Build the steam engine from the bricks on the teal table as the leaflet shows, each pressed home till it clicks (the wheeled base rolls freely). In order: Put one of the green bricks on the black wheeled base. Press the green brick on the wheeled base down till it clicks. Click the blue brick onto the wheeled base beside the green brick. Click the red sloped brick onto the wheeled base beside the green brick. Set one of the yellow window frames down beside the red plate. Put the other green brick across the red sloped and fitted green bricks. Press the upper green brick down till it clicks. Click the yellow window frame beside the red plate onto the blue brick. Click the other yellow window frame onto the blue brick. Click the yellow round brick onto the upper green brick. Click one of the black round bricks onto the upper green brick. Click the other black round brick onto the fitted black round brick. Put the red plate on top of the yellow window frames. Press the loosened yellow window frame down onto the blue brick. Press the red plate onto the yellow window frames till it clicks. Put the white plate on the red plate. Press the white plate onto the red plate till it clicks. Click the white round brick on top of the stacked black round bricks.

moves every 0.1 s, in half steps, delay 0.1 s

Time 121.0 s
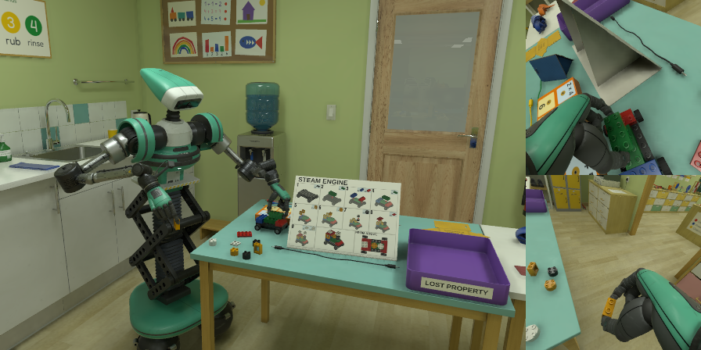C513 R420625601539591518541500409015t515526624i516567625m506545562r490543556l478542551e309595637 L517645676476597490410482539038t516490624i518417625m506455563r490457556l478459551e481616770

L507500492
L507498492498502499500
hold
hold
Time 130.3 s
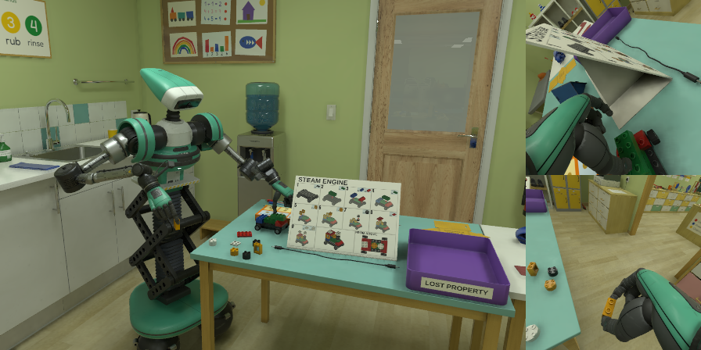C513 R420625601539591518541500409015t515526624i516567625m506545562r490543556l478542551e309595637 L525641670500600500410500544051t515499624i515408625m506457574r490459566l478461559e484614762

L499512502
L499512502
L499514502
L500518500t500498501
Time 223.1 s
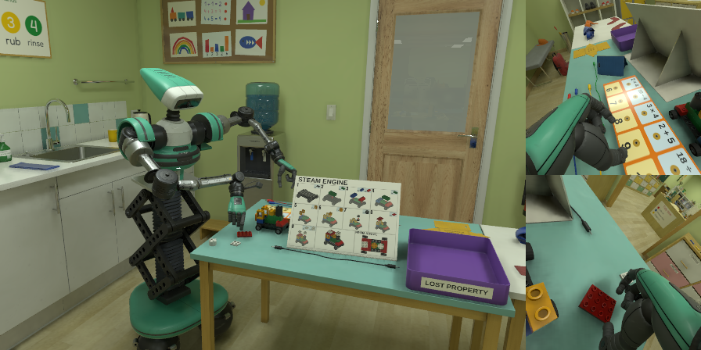C513 R476658658500600500510500401032t515514609i516579610m506543574r490540566l479539559e402602640 L530625727488591460404500528028t514483624i515424626m506457574r490460566l479461560e474550823

hold
hold
R499502497
R498504496500502500500
R496508495e500496496
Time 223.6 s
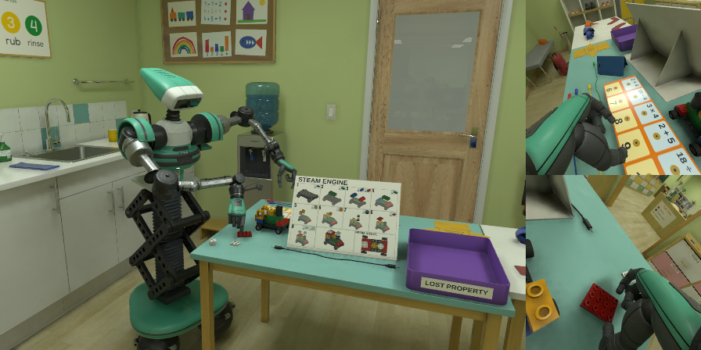C513 R476658658500600500510500400032t515514608i516579610m506543574r490540566l479539560e402602640 L530625727488591460404500528028t514483624i515424626m506457574r490460566l479461560e474550823

R494508494500502500500
R495508493500502500500
R495508493500502500500
R496510495
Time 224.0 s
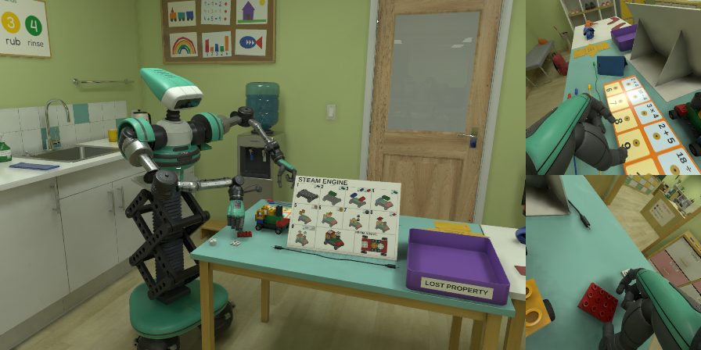C513 R475660657500600500508500400032t515514608i516579610m506543574r490540566l479539560e401602639 L530625727488591460404500528028t514483624i515424626m506457574r490460566l479461560e474550823

R497510498
R498512499
R500512500
R500510500
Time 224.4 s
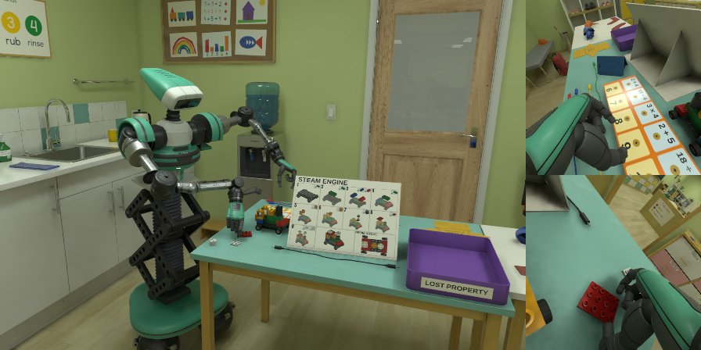C513 R475663656500600500508500400032t515514608i516579610m506543574r490540566l479539560e401602639 L530625727488591460404500528028t514483624i515424626m506457574r490460566l479461560e474550823

R500508500
R500506500
R500506500
R499508502
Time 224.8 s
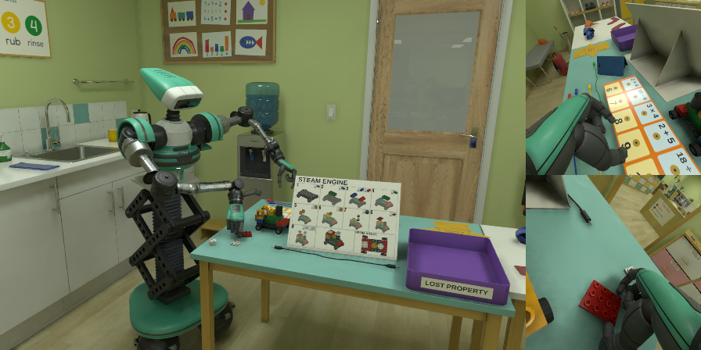C513 R475664656500600500508500400032t515514608i516579609m506543574r490540566l479539560e400603639 L530625727488591460404500528028t514483624i515424626m506457574r490460566l479461560e474550823

R500498500
R500498500
Ri500500501
hold
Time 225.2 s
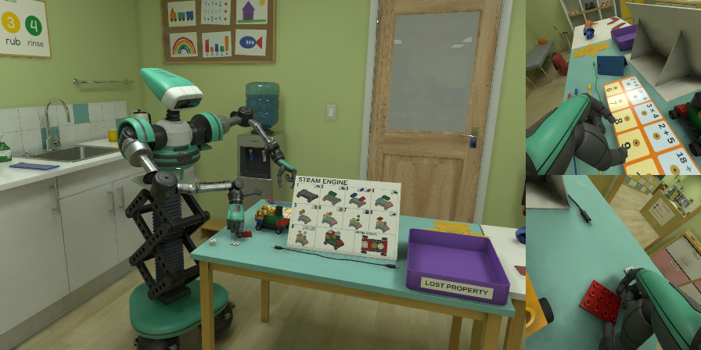C513 R475664656500600500508500400032t515514608i515579609m506543574r490540566l479539560e400603639 L530625727488591460404500528028t514483624i515424626m506457574r490460566l479461560e474550823

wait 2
R499502502t501503498i501497498
Rt501509498i501491498
R500502500t501506500i500499500
R500502500t500502500i500499499m500500499r500500499l500500499
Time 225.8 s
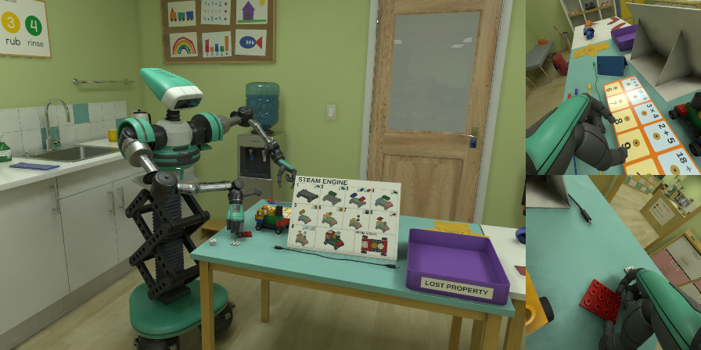C513 R475664656500600500508500400027t516517607i516576608m506543574r490540566l479539560e400603639 L530625727488591460404500528028t514483624i515424626m506457574r490460566l479461560e474550823

Rt500502499i500498498m500500497r500500497l500500497
Ri501496498
Rt500503499i501495499m500500497r500500497l501500497
Rm500500497r500500497
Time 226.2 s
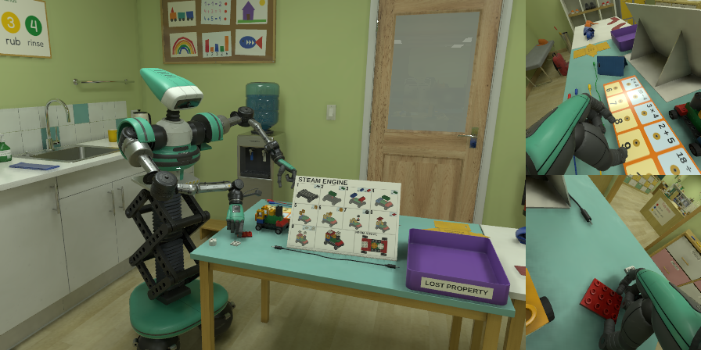C513 R475664656500600500508500400027t516518606i516576607m506543571r490540563l479539557e400603639 L530625727488591460404500528028t514483624i515424626m506457574r490460566l479461560e474550823

R500500500m500500497l500501498
Rt500504499r500501498
hold
hold
R500478500500496500500i500495499m500501499r500501499l500500499
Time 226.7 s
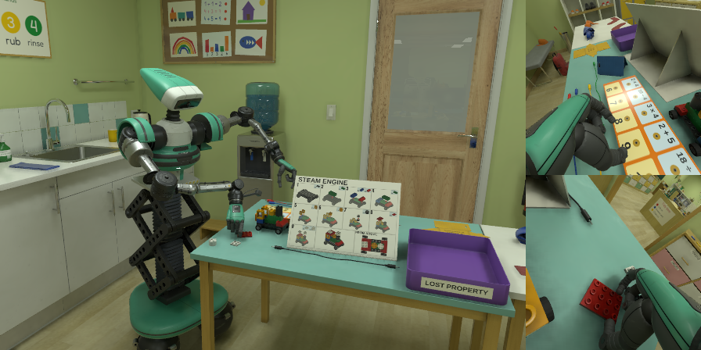C513 R475664656500600500508500400026t516519607i516576607m506543568r490541560l478540554e400603640 L530625727488591460404500528028t514483624i515424626m506457574r490460566l479461560e474550823

R502454501500488500500t500505499m500501498r500501498
R509430505499476497500t501506499i501493499m500500497l500501498
R515418511499468497500m500500497r500501498
R523414516500464496500e507456476
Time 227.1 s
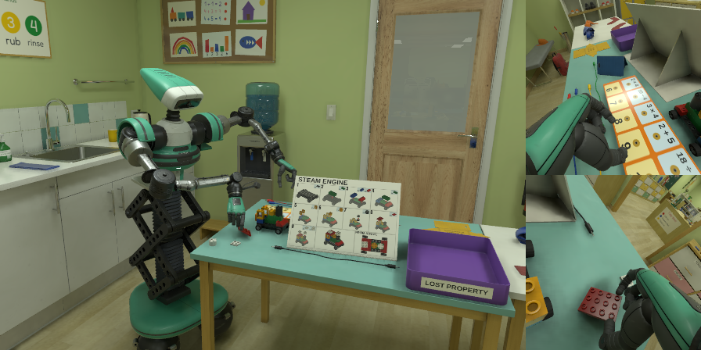C513 R476654657501600500520500402026t517519607i516576608m506544565r490542558l478541553e400601637 L530625727488591460404500528028t514483624i515424626m506457574r490460566l479461560e474550823

R529418522502464497500
R535428527502464497500m500501499r499501498l500500499
R540438530501464498500
R544448532500464496500
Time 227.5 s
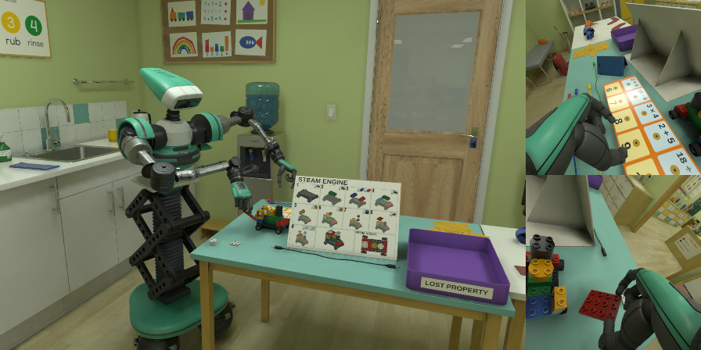C513 R484636663503600501547500412027t517518607i516575608m506545563r490543556l478541551e403591633 L530625727488591460404500528028t514483624i515424626m506457574r490460566l479461560e474550823

R544458532500464496500
R544472532502464497500
R542482531502464497500e514482504
R539494528502464497500e508486502
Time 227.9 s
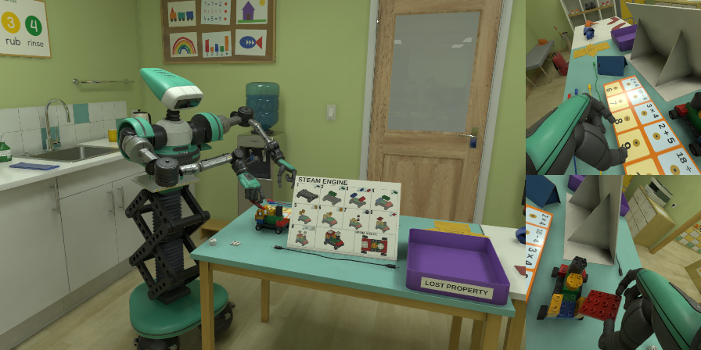C513 R492630669504600502566499425027t517518607i516575608m506545563r489543556l478541551e406588634 L530625727488591460404500528028t514483624i515424626m506457574r490460566l479461560e474550823

R534504525502462497500e503496502
R527514521502464497500e497504498
R519524516504466498500e491508495
R512530507504472498500
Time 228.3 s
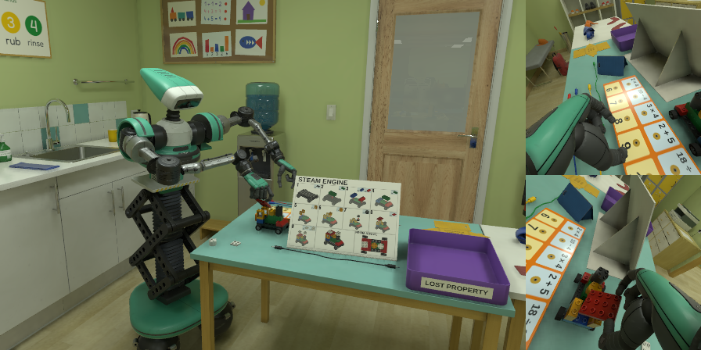C513 R499632674504600504583499445027t517518607i516575608m506545563r489543556l478541551e407586635 L530625727488591460404500528028t514483624i515424626m506457574r490460566l479461560e474550823

R505530503502480497500
R501522503501490498500
R500508500
hold
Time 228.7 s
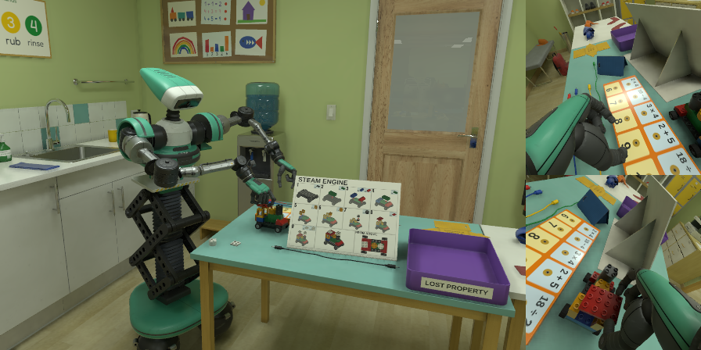C513 R500637675505600506590499455027t517518607i516575608m506545563r489543556l478541551e405588634 L530625727488591460404500528028t514483624i515424626m506457574r490460566l479461560e474550823

hold
R498498503510500494500
R498500508520500489500
R499500509524500486500
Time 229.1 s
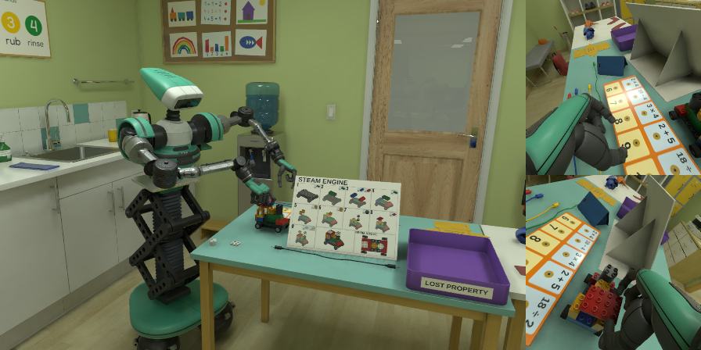C513 R500637675507599511589499455027t517518607i516575608m506545563r489543556l478541551e404589633 L530625727488591460404500528028t514483624i515424626m506457574r490460566l479461560e474550823

R500500507521500487500
R499506506514500492500
R499510502
R499508502
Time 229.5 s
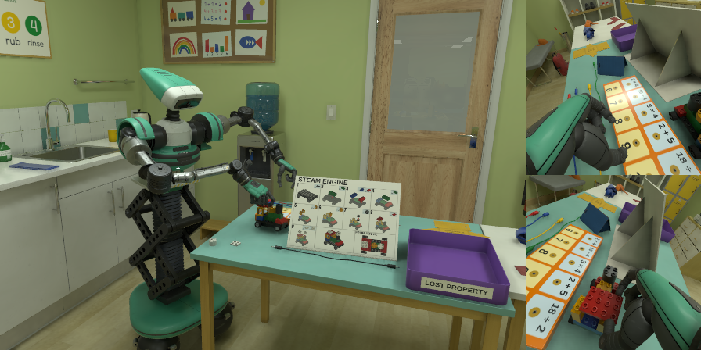C513 R500638677514596523589498455027t517518607i516575608m506545563r489543556l478541551e399593631 L530625727488591460404500528028t514483624i515424626m506457574r490460566l479461560e474550823

hold
hold
hold
hold
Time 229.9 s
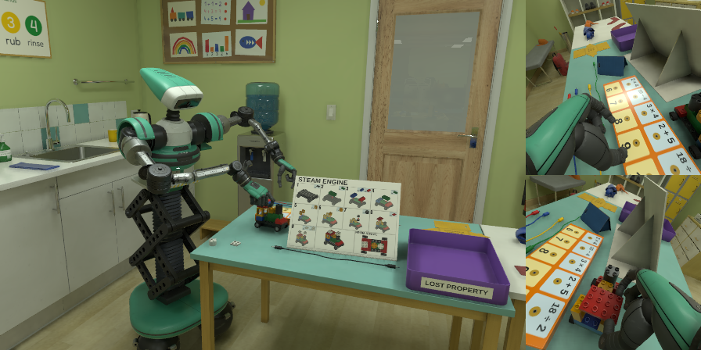C513 R500638677514596523589498455027t517518607i516575608m506545563r489543556l478541551e399594631 L530625727488591460404500528028t514483624i515424626m506457574r490460566l479461560e474550823

R499500497
R499500495t499507498i501493497
R497498494
R495498493
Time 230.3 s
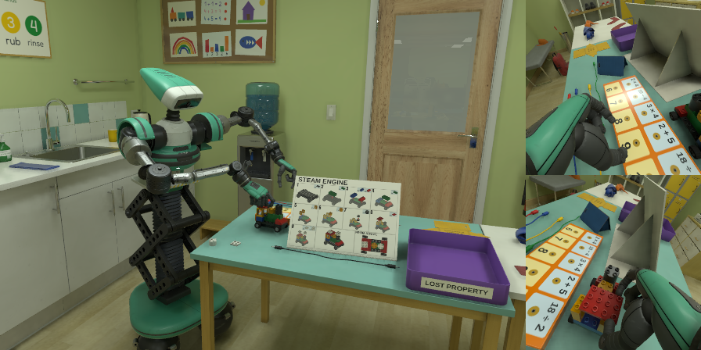C513 R500638677514596523589498455027t516519607i516576608m506545563r489543556l478541551e398594631 L530625727488591460404500528028t514483624i515424626m506457574r490460566l479461560e474550823

R495498493
R497498494
R496498495e497494494
R496496495501500498500e495494493
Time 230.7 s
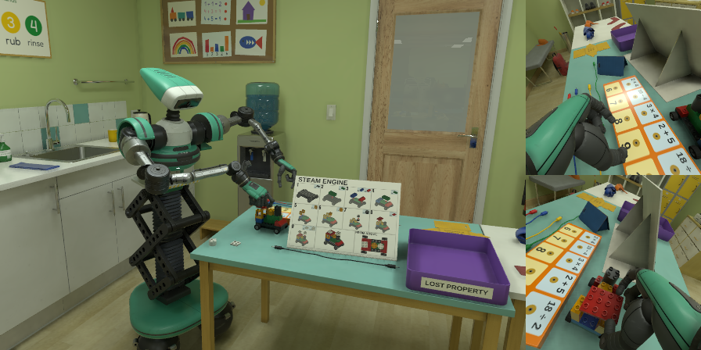C513 R499638675514596523589498455027t516519607i516576608m506545563r489543556l478541551e397594630 L530625727488591460404500528028t514483624i515424626m506457574r490460566l479461560e474550823

R497492494506500497500e490498489
R497486494512500495500
R499484495515500495500
R498486496515500495500
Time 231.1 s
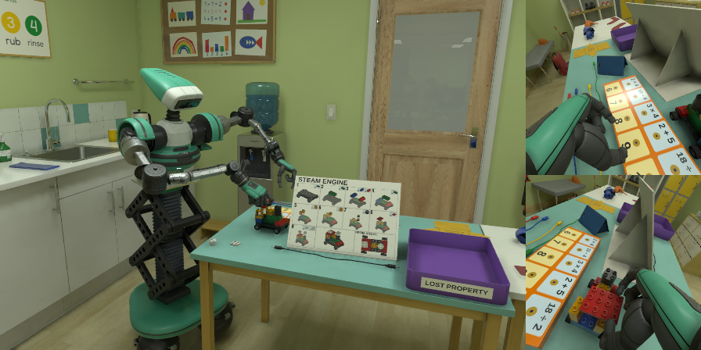C513 R498636674516594529589498455027t516519607i516576608m506545563r489543556l478541551e395593628 L530625727488591460404500528028t514483624i515424626m506457574r490460566l479461560e474550823

R499490497
hold
hold
hold
Lt505497500i501497500m500500501
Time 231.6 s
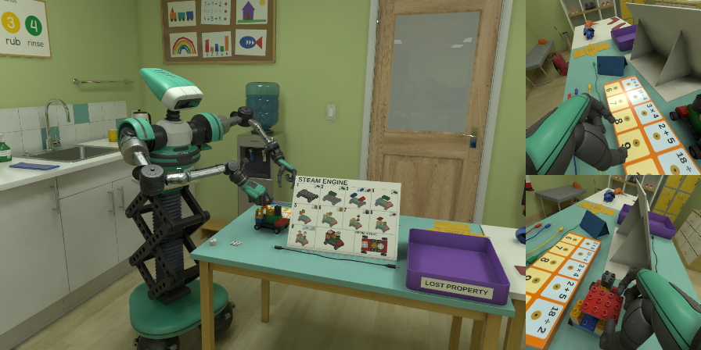C513 R498635674518592534589499455027t516519607i516576608m506545563r489543556l478541551e393594627 L530625727488591460404500528028t514483624i515424626m506457574r490460566l479461560e474550823

Lt530483498i500485499m499500514r500501505l500501501
Lt549462486i505456489m497471546r498491535l499500516
Lt546444469i508447480m497418543r494449554l492480539
Lt518437457i508458478m499399512r493405529l482437536
